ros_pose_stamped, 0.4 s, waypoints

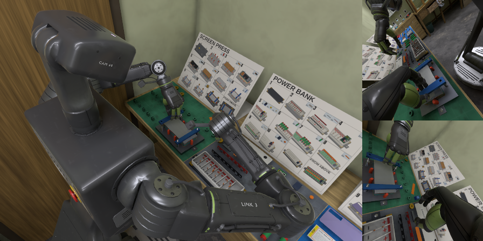R 466 -48 138, 17 -2 -98, 76 64 12, 36, tips 15 21 125, 24 72 125, 6 72 125, -10 40 66, -21 39 59. L 438 194 79, 0 0 -100, 9 100 0, 13, tips 15 -30 125, 23 -58 126, 6 -58 126, -10 -43 56, -22 -42 51. Base. Camera -83 -402 862, 49 50 -72, 72 -69 1
right_pose: {position: {x: 0.4663, y: -0.0476, z: 0.1377}, orientation: {x: 0.421, y: 0.903, z: 0.029, w: 0.082}}
right_gripper: {position: 0.0359}
right_thumb: {thumb_x: 0.0149, thumb_y: 0.0213, thumb_z: 0.1246}
right_index: {index_x: 0.0241, index_y: 0.0721, index_z: 0.1255}
right_middle: {middle_x: 0.0062, middle_y: 0.0725, middle_z: 0.1250}
right_ring: {ring_x: -0.0098, ring_y: 0.0404, ring_z: 0.0659}
right_little: {little_x: -0.0214, little_y: 0.0394, little_z: 0.0593}
left_pose: {position: {x: 0.4382, y: 0.1945, z: 0.0793}, orientation: {x: 0.043, y: 0.999, z: 0.000, w: 0.001}}
left_gripper: {position: 0.0134}
left_thumb: {thumb_x: 0.0149, thumb_y: -0.0296, thumb_z: 0.1248}
left_index: {index_x: 0.0234, index_y: -0.0580, index_z: 0.1258}
left_middle: {middle_x: 0.0061, middle_y: -0.0580, middle_z: 0.1257}
left_ring: {ring_x: -0.0099, ring_y: -0.0432, ring_z: 0.0558}
left_little: {little_x: -0.0219, little_y: -0.0423, little_z: 0.0508}
base: {forward: 0.0000, left: 0.0000, turn_left: 0.000}

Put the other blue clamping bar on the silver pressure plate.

right_pose: {position: {x: 0.4661, y: -0.0478, z: 0.1378}, orientation: {x: 0.421, y: 0.903, z: 0.029, w: 0.082}}
right_gripper: {position: 0.0360}
right_thumb: {thumb_x: 0.0148, thumb_y: 0.0210, thumb_z: 0.1246}
right_index: {index_x: 0.0241, index_y: 0.0722, index_z: 0.1255}
right_middle: {middle_x: 0.0061, middle_y: 0.0721, middle_z: 0.1251}
right_ring: {ring_x: -0.0100, ring_y: 0.0402, ring_z: 0.0658}
right_little: {little_x: -0.0207, little_y: 0.0396, little_z: 0.0594}
left_pose: {position: {x: 0.4367, y: 0.1912, z: 0.0764}, orientation: {x: 0.050, y: 0.999, z: -0.015, w: 0.012}}
left_gripper: {position: 0.0000}
left_thumb: {thumb_x: 0.0163, thumb_y: -0.0423, thumb_z: 0.1209}
left_index: {index_x: 0.0229, index_y: -0.0512, index_z: 0.1235}
left_middle: {middle_x: 0.0055, middle_y: -0.0526, middle_z: 0.1228}
left_ring: {ring_x: -0.0100, ring_y: -0.0426, ring_z: 0.0560}
left_little: {little_x: -0.0214, little_y: -0.0419, little_z: 0.0512}
